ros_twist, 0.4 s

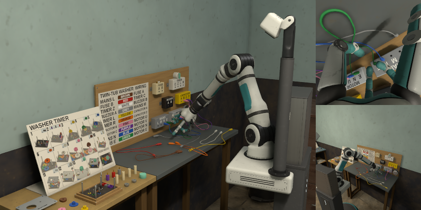R 617 -323 61, 67 -8 -74, 73 -9 67, 42, tips 0 -28 133, 113 -36 129, 15 25 133, -14 25 133, -112 -36 130. Base. Camera -268 1811 721, 42 -88 -22, -90 -43 0

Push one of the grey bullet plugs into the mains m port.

twist: {linear: {x: -0.061, y: 0.049, z: 0.005}, angular: {x: 0.03, y: 0.58, z: 0.32}}
gripper: {position: 0.039}
thumb: {thumb_x: 0.000, thumb_y: 0.001, thumb_z: 0.000}
index: {index_x: 0.000, index_y: 0.000, index_z: 0.000}
middle: {middle_x: 0.002, middle_y: -0.001, middle_z: -0.001}
ring: {ring_x: 0.000, ring_y: 0.000, ring_z: 0.000}
little: {little_x: 0.000, little_y: 0.000, little_z: 0.000}
cmd_vel: {linear: {x: 0.000, y: 0.000}, angular: {z: 0.000}}
